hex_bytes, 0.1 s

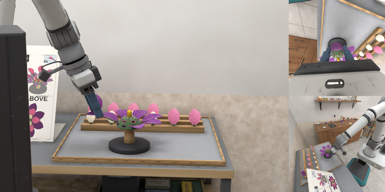R -124 339 1241, 35 93 14, -33 -2 94, 42. Camera 464, 0 23 97, 100 -1 0

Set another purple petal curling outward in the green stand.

7FB7FE8007F08077E7A55
